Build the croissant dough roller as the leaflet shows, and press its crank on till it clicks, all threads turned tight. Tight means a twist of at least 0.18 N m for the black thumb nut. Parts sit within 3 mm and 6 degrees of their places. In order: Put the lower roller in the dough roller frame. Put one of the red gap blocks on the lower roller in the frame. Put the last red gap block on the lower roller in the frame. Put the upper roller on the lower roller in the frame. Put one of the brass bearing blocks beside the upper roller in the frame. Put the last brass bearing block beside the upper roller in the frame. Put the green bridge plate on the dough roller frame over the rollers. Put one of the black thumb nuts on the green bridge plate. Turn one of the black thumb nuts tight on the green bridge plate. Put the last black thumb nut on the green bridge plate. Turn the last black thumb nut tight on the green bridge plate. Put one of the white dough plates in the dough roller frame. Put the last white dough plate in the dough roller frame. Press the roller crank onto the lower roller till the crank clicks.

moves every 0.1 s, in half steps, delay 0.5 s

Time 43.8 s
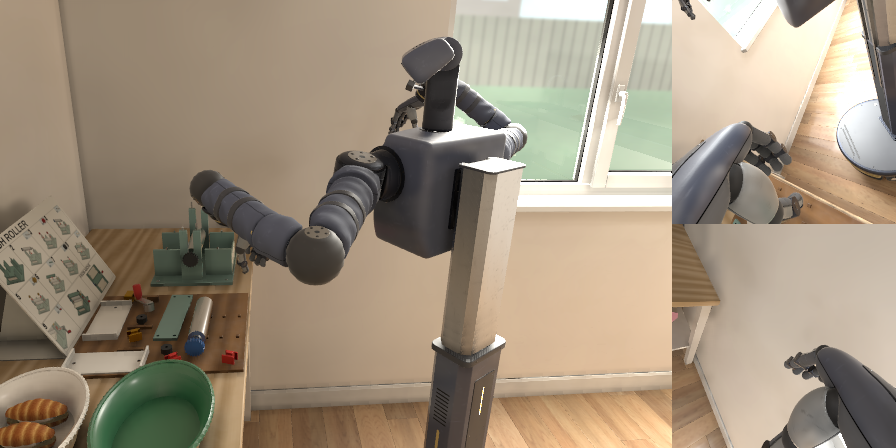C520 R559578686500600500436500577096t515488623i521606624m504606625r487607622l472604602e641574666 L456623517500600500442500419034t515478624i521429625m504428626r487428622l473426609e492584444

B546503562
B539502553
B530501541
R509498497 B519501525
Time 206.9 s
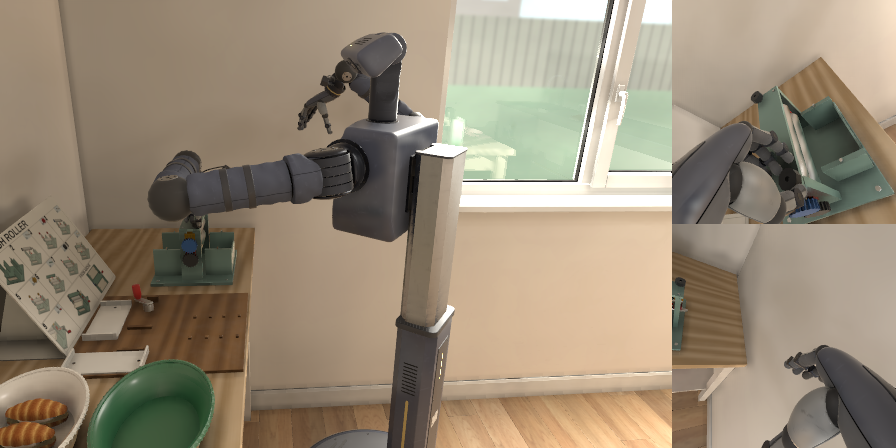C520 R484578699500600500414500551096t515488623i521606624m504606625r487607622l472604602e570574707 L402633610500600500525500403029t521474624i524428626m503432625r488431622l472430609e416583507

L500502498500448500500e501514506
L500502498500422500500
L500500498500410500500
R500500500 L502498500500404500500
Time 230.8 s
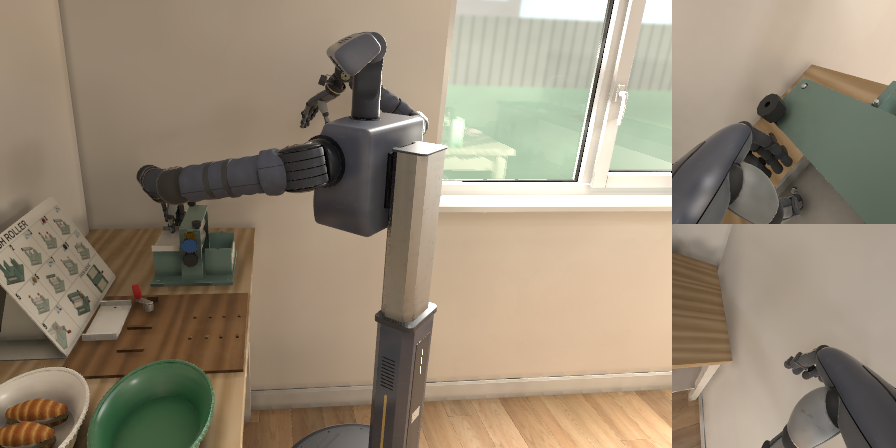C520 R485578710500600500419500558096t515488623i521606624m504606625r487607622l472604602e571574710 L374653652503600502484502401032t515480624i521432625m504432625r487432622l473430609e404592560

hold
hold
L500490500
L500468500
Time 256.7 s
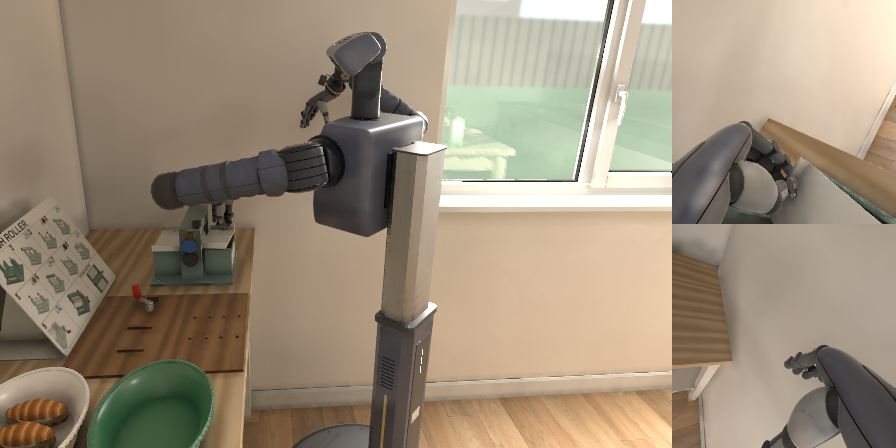C520 R485578710500600500419500558096t515488623i521606624m504606625r487607622l472604602e571574710 L413653657504599509461510409000t516460623i521444626m504450625r489456620l473451609e402593554

L500498500502496500500
L500496500502494500500
L500498500502494500500i498532482m501509495r501507495
L500500500502494500500
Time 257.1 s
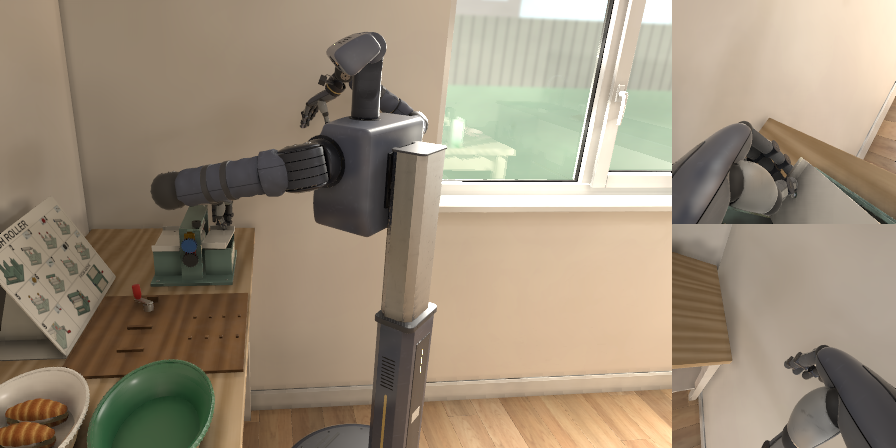C520 R485578710500600500419500558096t515488623i521606624m504606625r487607622l472604602e571574710 L413653657504600509462510408000t516460623i521444626m503450625r489456620l473451609e402593553

L500500500502494500500
L498500500502494500500m503510494r500506495
L498500500502492500500
L500500500500492500500i498531482m501509495
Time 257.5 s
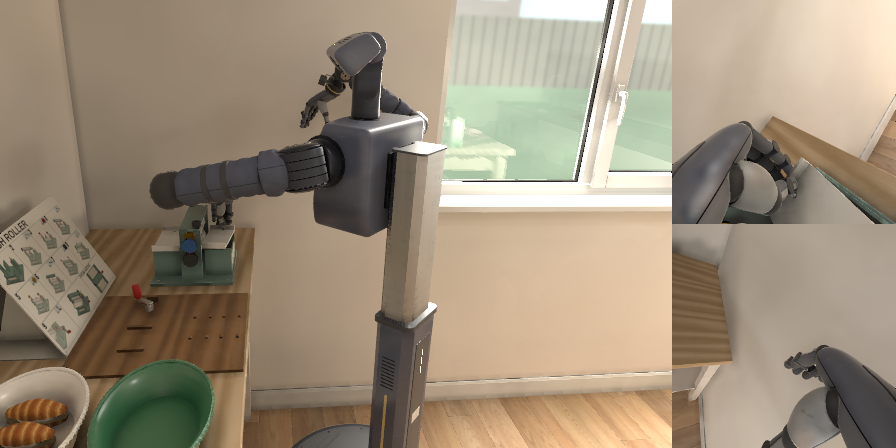C520 R485578710500600500419500558096t515488623i521606624m504606625r487607622l472604602e571574710 L413653657503599510466511407000t516460623i521445626m503450625r489455620l473451609e402592552

L500498500500494500500t497461477m497505498
L500498500500500500500
L500500498502504500500t498462477m499508496
L500502498502506500500m500510495
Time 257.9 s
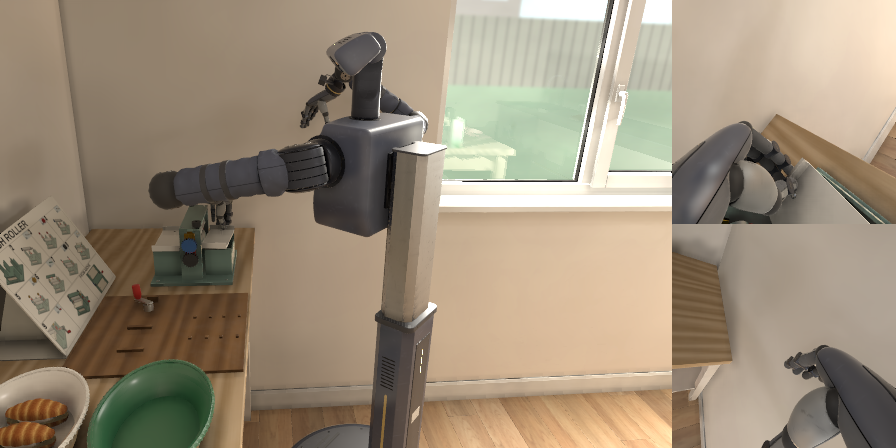C520 R485578710500600500419500558096t515488623i521606624m504606625r487607622l472604602e571574710 L413653657503599512471512405000t516460623i521445626m508449625r489454619l473451609e402592551

L500500500500506500500
hold
L500500500
hold
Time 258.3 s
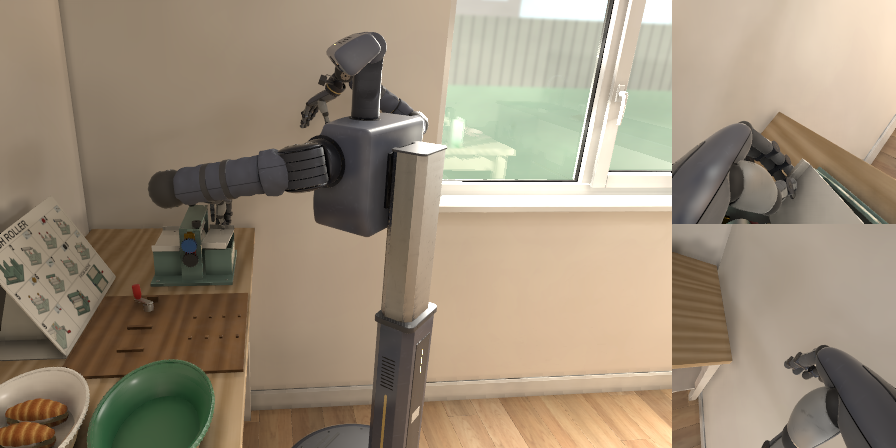C520 R485578710500600500419500558096t515488623i521606624m504606625r487607622l472604602e571574710 L413653657503599512472512405000t515460623i521445626m505449626r489453620l473451609e402592551

hold
L500500498502496500500
L500500500502492500500
L498498500502492500500
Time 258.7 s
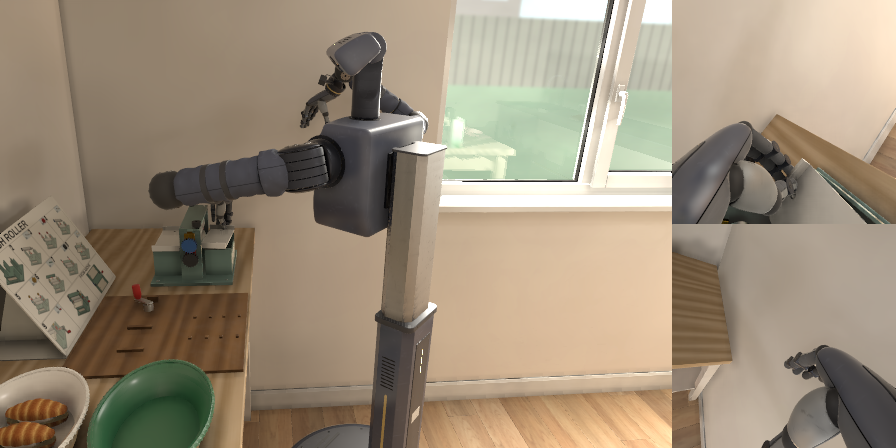C520 R485578710500600500419500558096t515488623i521606624m504606625r487607622l472604602e571574710 L413653657503599511469512406000t515460623i521445626m504449626r489454619l473451609e402592552

L500498500502492500500
L500500500504492501500
L500500500504492501500
L498500498502492500500
L498500498502494500500
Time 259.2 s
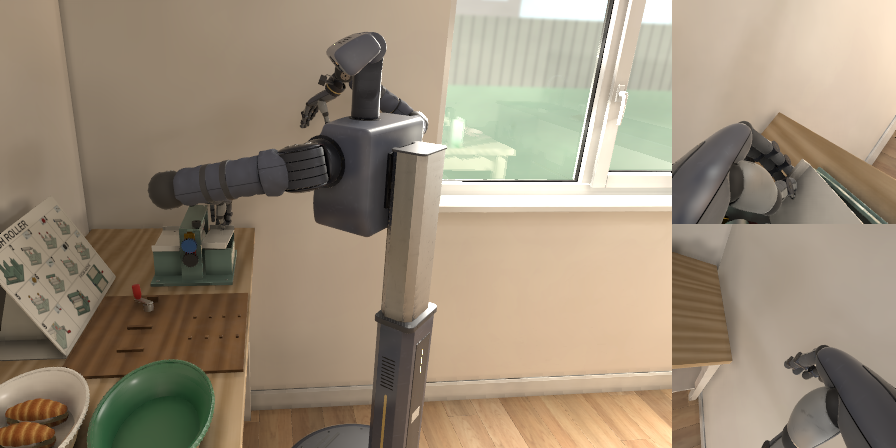C520 R485578710500600500419500558096t515488623i521606624m504606625r487607622l472604602e571574710 L413653657502599512474513404000t515460623i521445626m504449626r488453620l473451609e402592551

L498500500502494500500
L498500500500494500500
L498500500500494500500e498490502
L500500500500494500500t500462478i498530483r501509494
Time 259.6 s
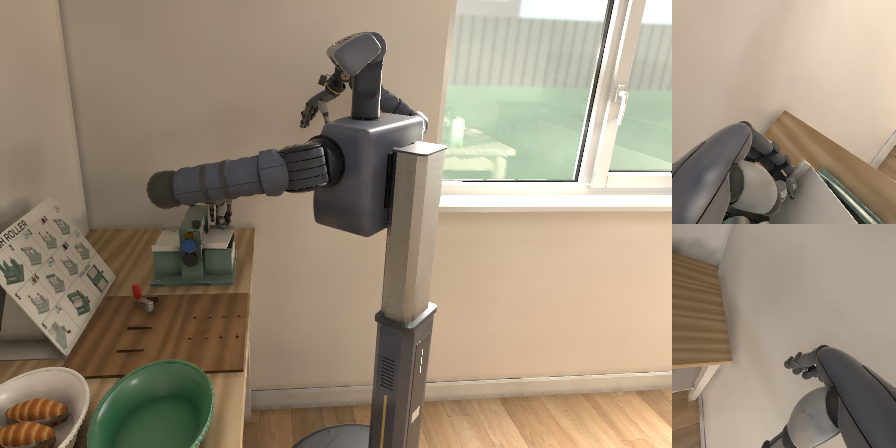C520 R485578710500600500419500558096t515488623i521606624m504606625r487607622l472604602e571574710 L413652657501599514479514403000t515460623i521445626m504449626r488452620l473451609e401591550

L500500500502498500500
L500500500502504500500
L500500500500506500500
L500500500500506500500
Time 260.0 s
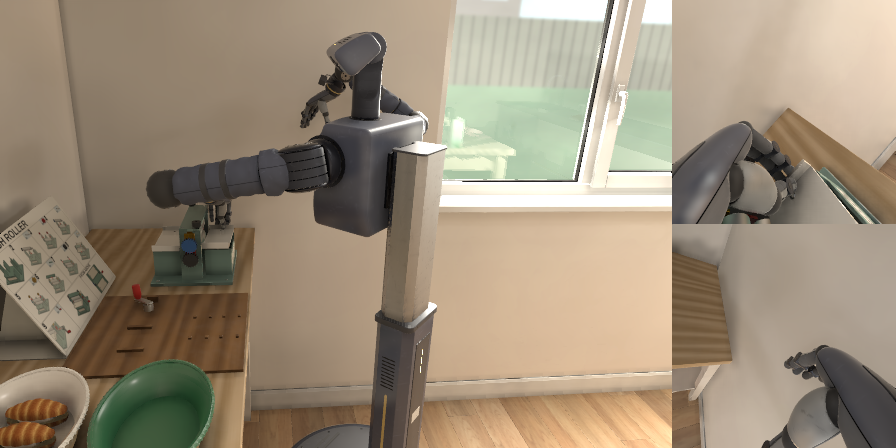C520 R485578710500600500419500558096t515488623i521606624m504606625r487607622l472604602e571574710 L413652657501599514483514403000t515460623i521445626m504449626r488452620l473451609e401591549

hold
hold
hold
Lt498479491i499516493m500505498r502504498
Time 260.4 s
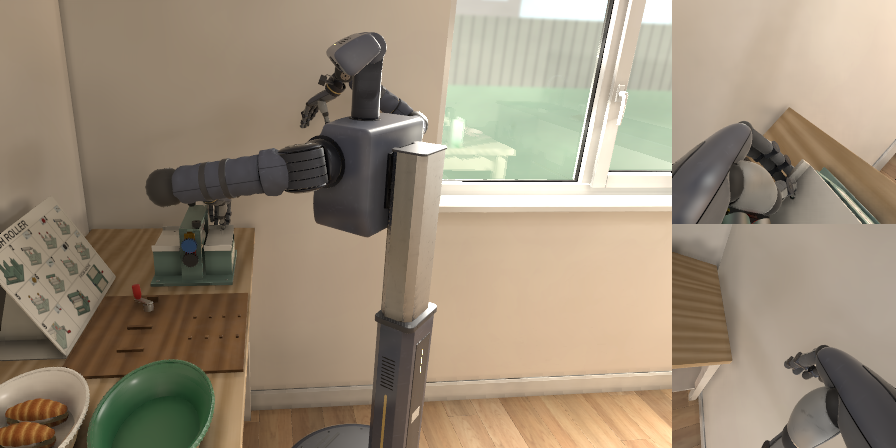C520 R485578710500600500419500558096t515488623i521606624m504606625r487607622l472604602e571574710 L413653657501599515482515403000t515460623i521445626m504449626r487454619l473451609e401590550

Lt500501500i500501500m500501500r500501500
L500498498t500501500i500499500m500499500r500499500l500498500
Lt500502500i500497500m500497500r499497500l500497500
Lt499502499i500496499m500496499r499495500l500496500
L500500500t499507499i500493499m500489499r499491500l499489500
Lt500512500i501489499m500485499r500488501l500483500
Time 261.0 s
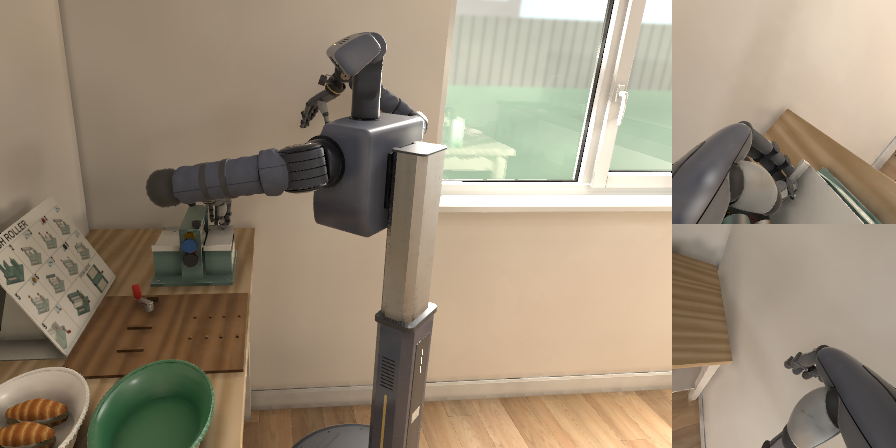C520 R485578710500600500419500558096t515488623i521606624m504606625r487607622l472604602e571574710 L413653657501599515481515403000t515461624i520445626m504449626r487453619l473451609e401590550

Lt500509501i501492500m500489500r500486502
Lr501488502l500491500
Ll500496500
hold
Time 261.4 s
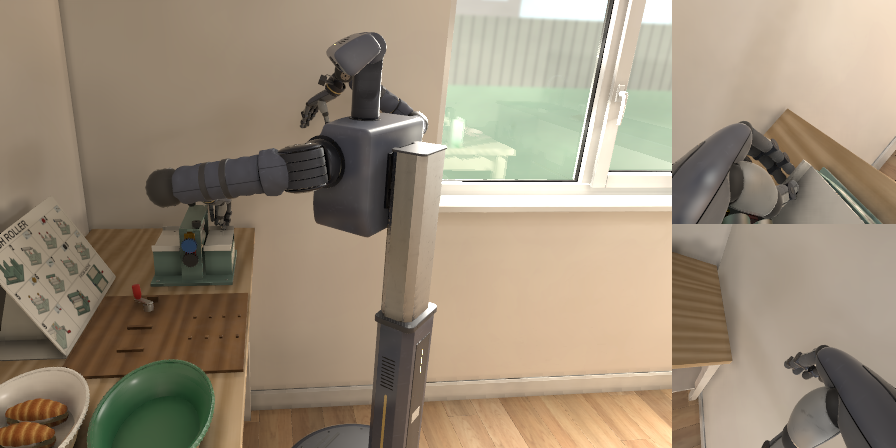C520 R485578710500600500419500558096t515488623i521606624m504606625r487607622l472604602e571574710 L413652657501599515481515403008t515465623i520440625m504443625r486448619l473445609e401590549

Lr501499501
hold
hold
hold
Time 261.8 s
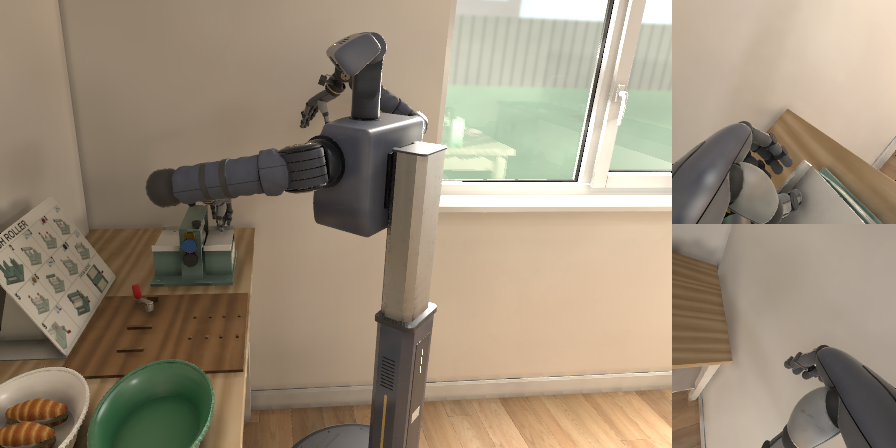C520 R485578710500600500419500558096t515488623i521606624m504606625r487607622l472604602e571574710 L413652657501599515481515403027t515474624i521432625m504433625r486434621l472431609e401590549

L500500498
L499500496
L499500494
L501488496
L500466498
L498438498t500506500i500494500m500493500r500493500l500493500
L497418492498500500500
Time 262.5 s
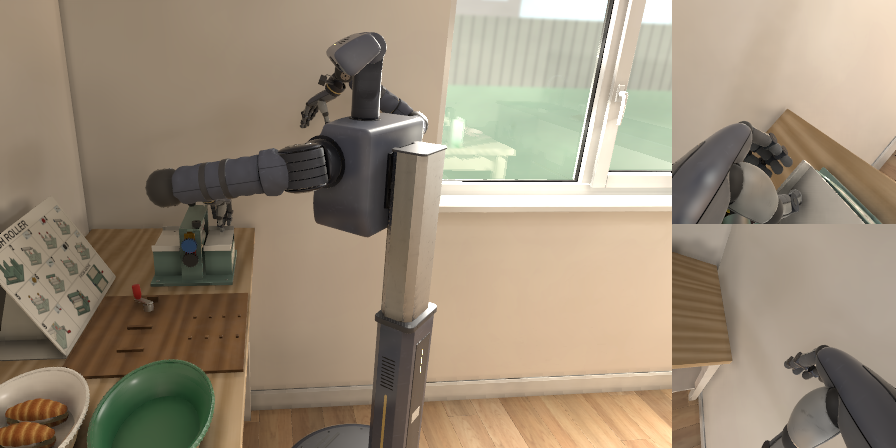C520 R485578710500600500419500558096t515488623i521606624m504606625r487607622l472604602e571574710 L412653656501599515481515403027t515474624i521432625m504433625r488432622l473430609e401590549

L493410475498496500500l500495500e491450473
L484416452496492499500e492446451
L476424432496490499500t500501500
L474432422496488499500
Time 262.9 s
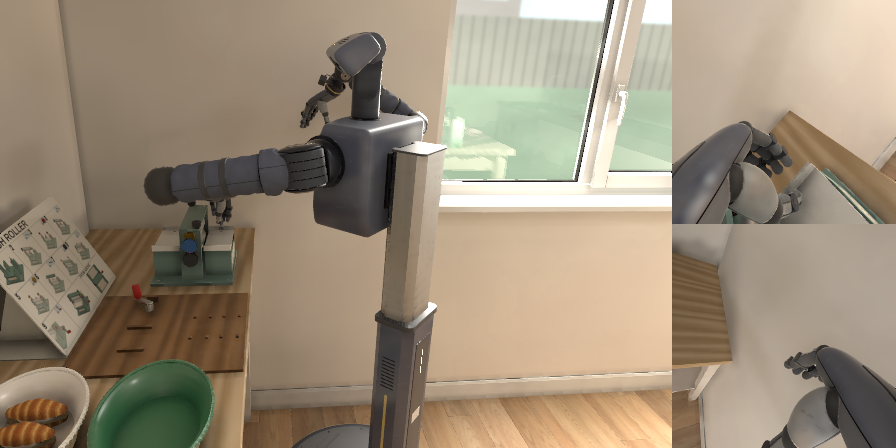C520 R485578710500600500419500558096t515488623i521606624m504606625r487607622l472604602e571574710 L412645656501599515481515403029t515475624i521431625m504431625r488430622l473428609e400587547

L472436418496486499500
L471438416494486499500
L470438418494488499500
L472438418494488499500e520472426
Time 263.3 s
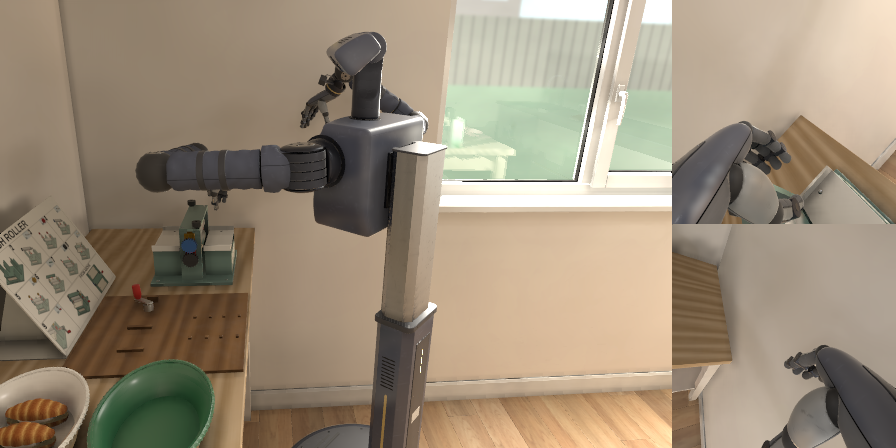C520 R485578710500600500419500558096t515488623i521606624m504606625r487607622l472604602e571574710 L409627646500599513486513402039t515480624i521426625m504426625r488425622l473423609e399576537

L472438418494486499500e523472428
L470438418494486497500e527476431
Re500500500 L470440418494486497500
L470438418494488499500
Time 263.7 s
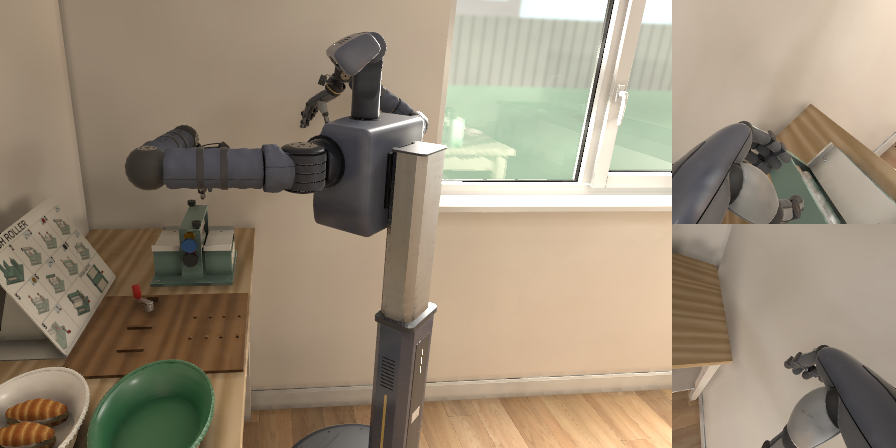C520 R485578710500600500419500558096t515488623i521606624m504606625r487607622l472604602e571574710 L403613628499600510496510401039t515480624i521426625m504426625r488425622l473423609e401570520

L470438418496488499500
L470440418494486499500
L470438418494486499500
L470438418494486499500
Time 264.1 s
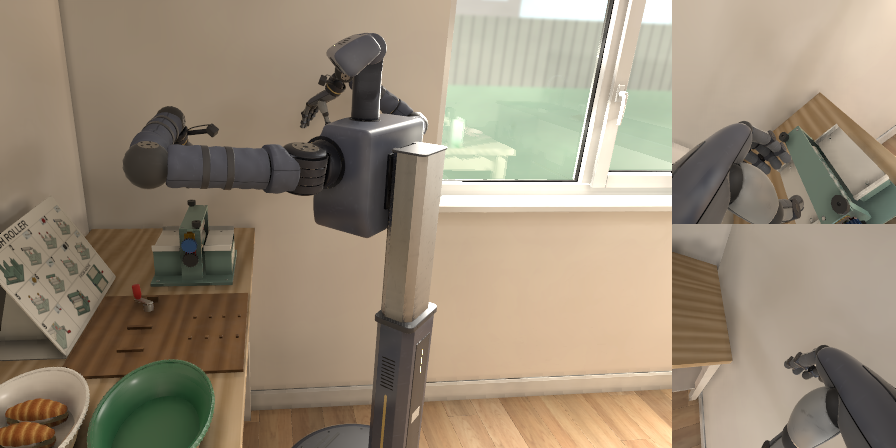C520 R485578710500600500419500558096t515488623i521606624m504606625r487607622l472604602e571574710 L396600609500600506507506400039t515480624i521426625m504426625r488425622l473423609e407565505

L473446426494488499500
L478458439496490499500
L485476460498494500500
L494490483
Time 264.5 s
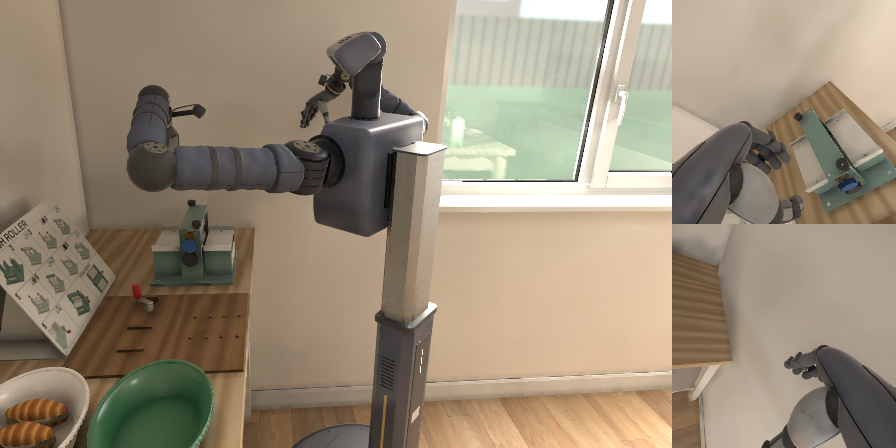C520 R485578710500600500419500558096t515488623i521606624m504606625r487607622l472604602e571574710 L390586591499600503517503401039t515480624i521426625m504426625r488425622l473423609e413564494

hold
hold
hold
hold
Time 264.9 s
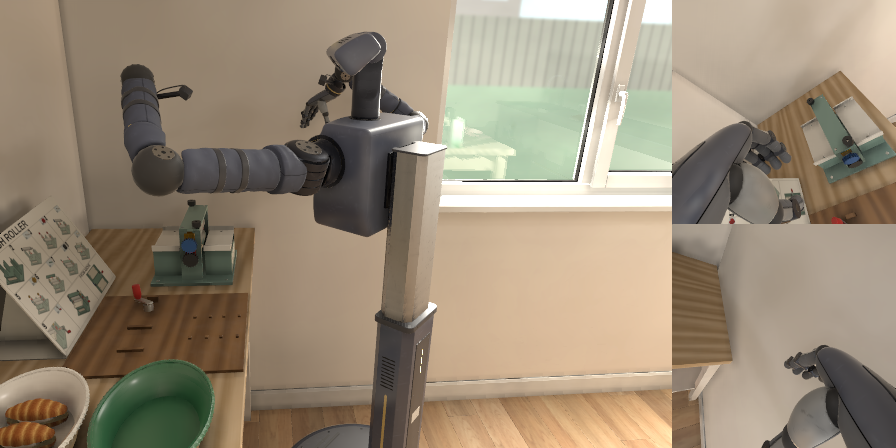C520 R485578710500600500419500558096t515488623i521606624m504606625r487607622l472604602e571574710 L385577577500600500524500403039t515480624i521426625m504426625r488425622l473423609e417564488

L500500500
B500500506
B499500517
B498500531
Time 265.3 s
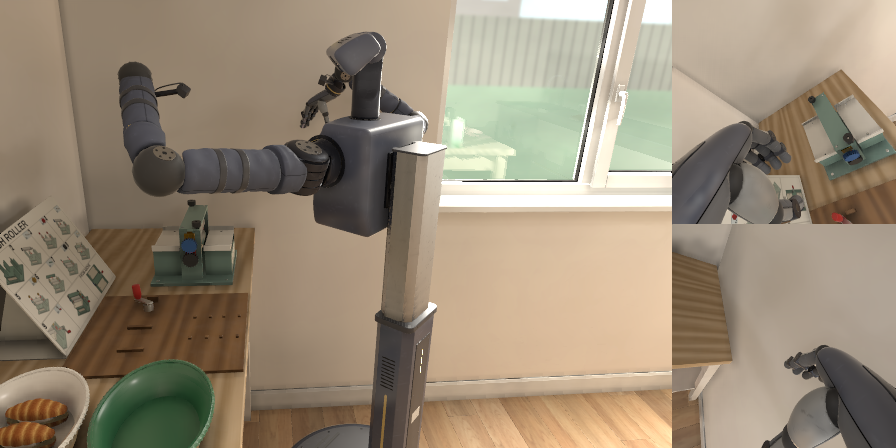C520 R485578710500600500419500558096t515488623i521606624m504606625r487607622l472604602e571574710 L385577577500600500524500403039t515480624i521426625m504426625r488425622l473423609e417564488

R499498496 L499500496 B497500543
R497498495 L499500492500498500500 B497500553
B496500561
R499500498 B496500567
B495500572
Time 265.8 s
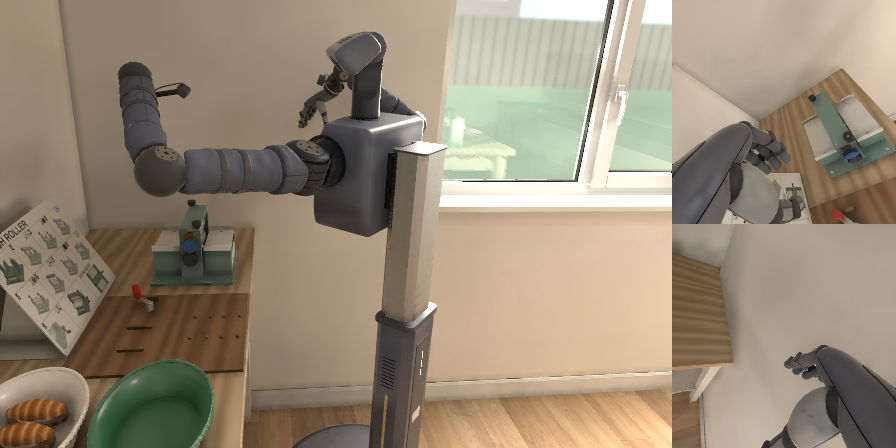C520 R481578709500600500417500556096t515488623i521606624m504606625r487607622l472604602e565574712 L385577573500600500527500404039t515480624i521426625m504426625r488425622l473423609e422564483

B495500575
B495500576
B496500575
L501500498 B496500572
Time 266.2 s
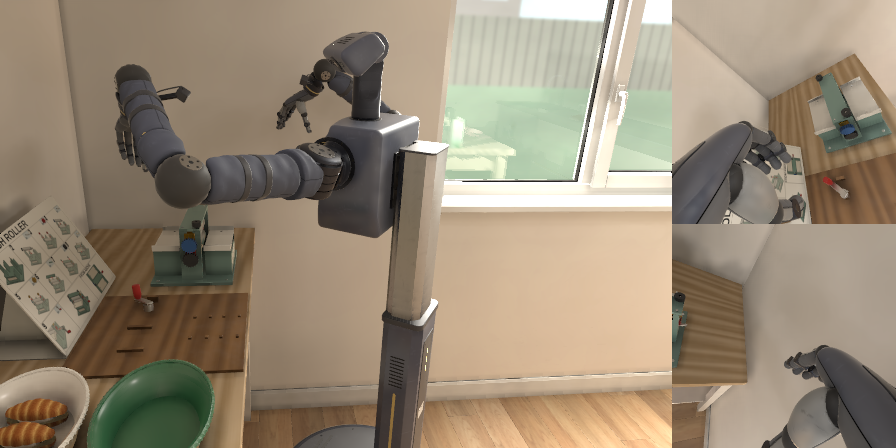C520 R460578698500600500409500541096t515488623i521606624m504606625r487607622l472604602e541574715 L389577547500600500544500410039t515480624i521426625m504426625r488425622l473423609e442564464

B496500566
B496500559
B496500549
L500500503 B497500539
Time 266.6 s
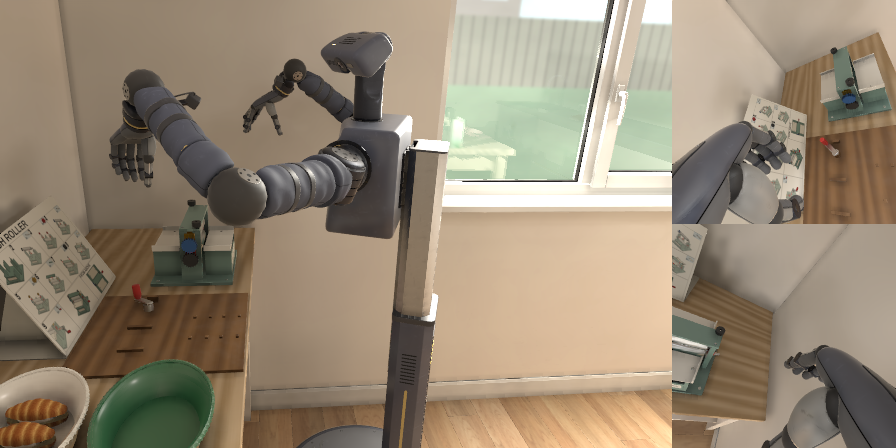C520 R436578678500600500402500519096t515488623i521606624m504606625r487607622l472604602e510574713 L401577515500600500563500422039t515480624i521426625m504426625r488425622l473423609e471564447

L499500504 B498500527
R500500503 B499500515
R500500506 L496500504
hold
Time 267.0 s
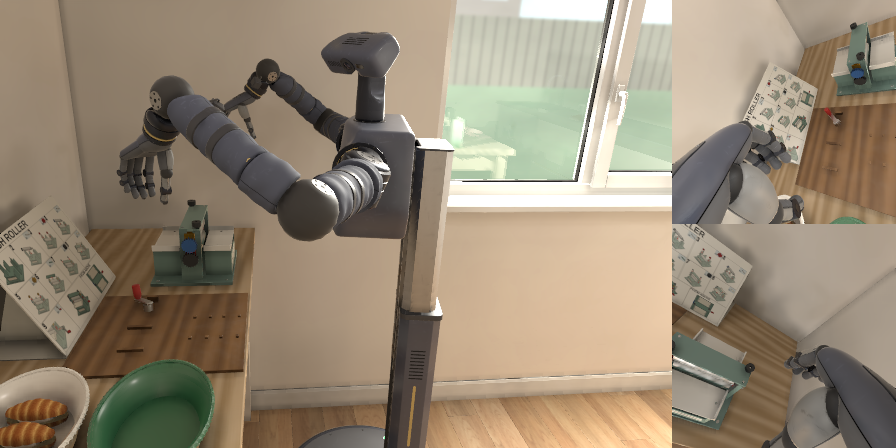C520 R419578657500600500400500500096t515488623i521606624m504606625r487607622l472604602e487574707 L416577491500600500577500436039t515480624i521426625m504426625r488425622l473423609e497564437

L500498503
hold
hold
hold
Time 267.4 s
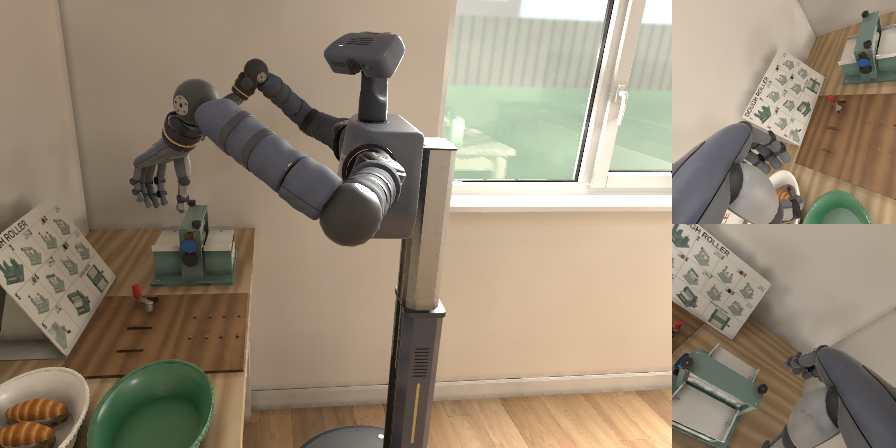C520 R415578649500600500400500493096t515488623i521606624m504606625r487607622l472604602e481574704 L423577483500600500581500442039t515480624i521426625m504426625r488425622l473423609e505564436

hold
hold
hold
R500504500 L500504500
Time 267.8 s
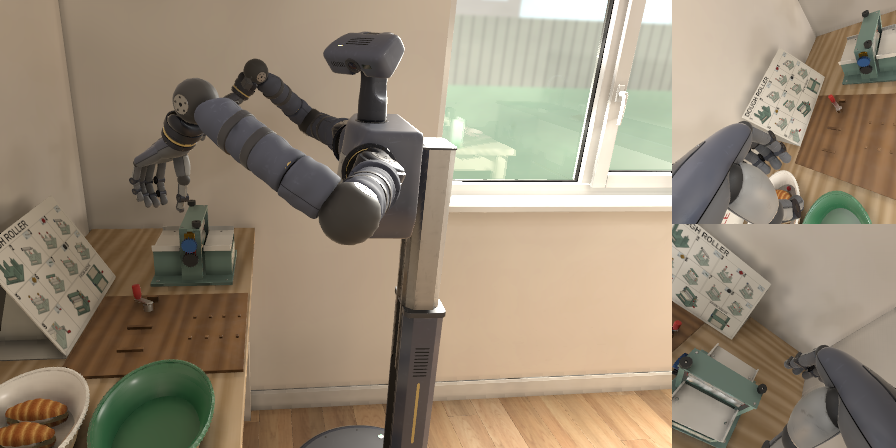C520 R415578650500600500400500493096t515488623i521606624m504606625r487607622l472604602e481574705 L423577484500600499581500442039t515480624i521426625m504426625r488425622l473423609e504564436

R500514500e500516500 L500516500e500516500
R500528500e499530499 L500528500e500530500
R500538500e499540499 L500538500e500540500
R500546500e503542500 L500546500e500544500
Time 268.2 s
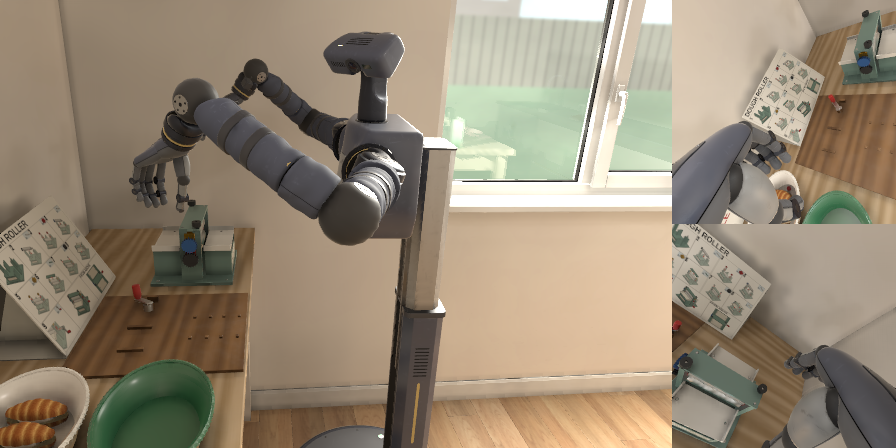C520 R415578650500600500400500493096t515488623i521606624m504606625r487607622l472604602e481574705 L423577484500600500581500441039t515480624i521426625m504426625r488425622l473423609e504564436

R500552500e506544503 L500552500e504546499
R500550500e504544502 L500548500e503544500
R500546500e501544501 L500544500e500544500
R500542500e500544500 L500544500e500544500
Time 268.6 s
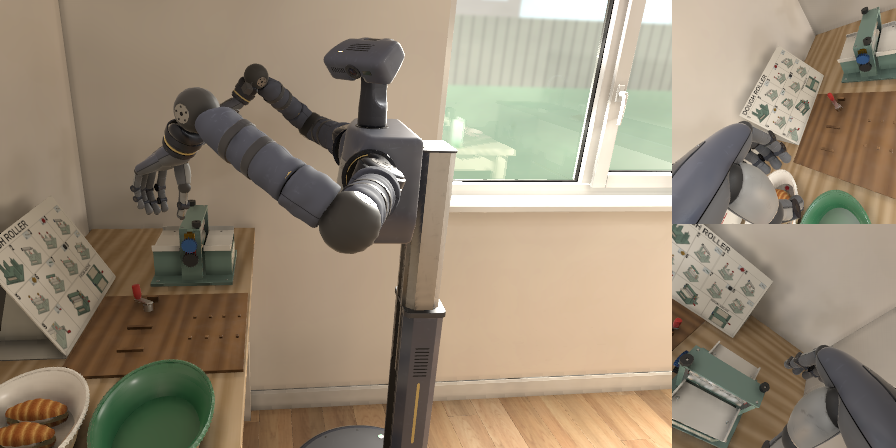C520 R415583650500600500400500493096t515488623i521606624m504606625r487607622l472604602e481577705 L423581483500600500581500442039t515480624i521426625m504426625r488425622l473423609e504567436

R500542500e499544499 L500544500e500544500
R500542500e499544499 L500542500e500544500
R500544500e500544500 L500544500e500544500
R503544500e500544500 L501544501e500544500
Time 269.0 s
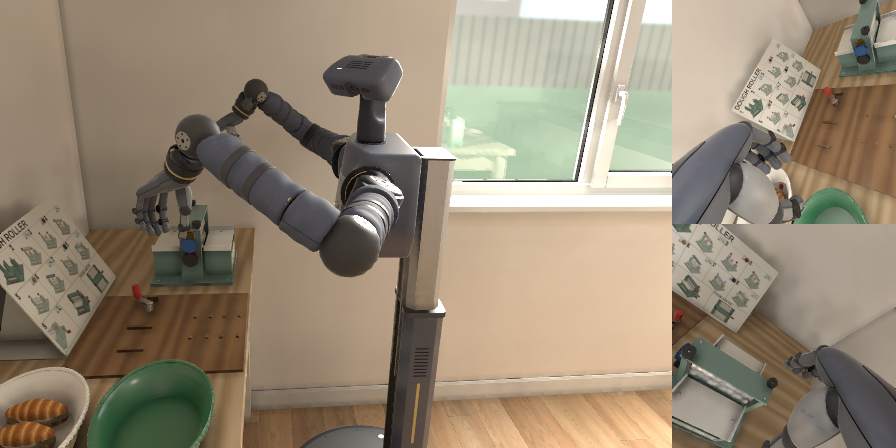C520 R415595650500600500400500493096t515488623i521606624m504606625r487607622l472604602e482589705 L423593483500600500581500442039t515480624i521426625m504426625r488425622l473423609e505579436

R501544501e500546500 L501544501e500546500
R500544500e500546500 L501544499e500546500
R500542500e499544499 L500544500e500544500
R500542500e500542500 L500542500e500542500
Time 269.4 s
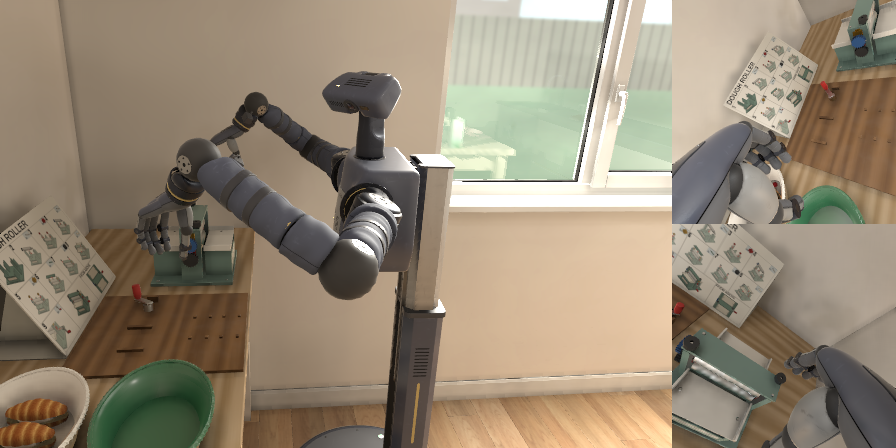C520 R415605650500600500400500493096t515488623i521606624m504606625r487607622l472604602e482599705 L423603483500600500581500442039t515480624i521426625m504426625r488425622l473423609e505589436

R500542500e500542500 L500540500e500542500
R500538500e497542500 L500538500e499542501
R500530500e492542497 L500532500e496540501
R500520500e493530498 L500522500e496528501
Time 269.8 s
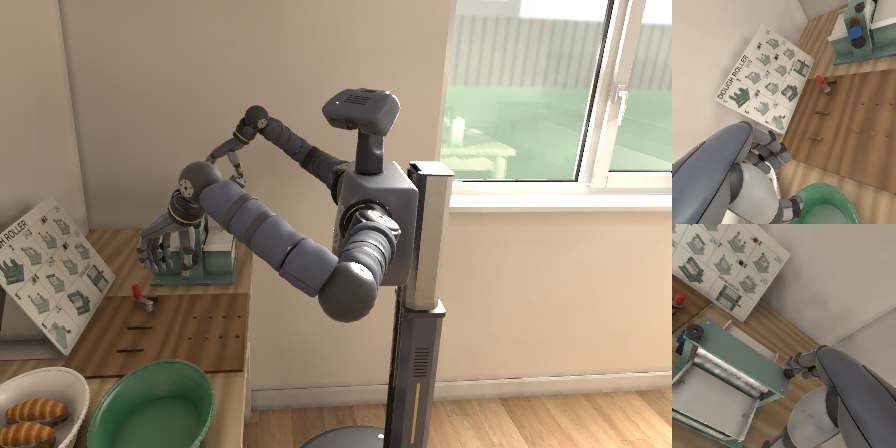C520 R415614650500600500400500493096t515488623i521606624m504606625r487607622l472604602e482609705 L423613484500600500581500442039t515480624i521426625m504426625r488425622l473423609e505599436

R500510500
hold
hold
hold
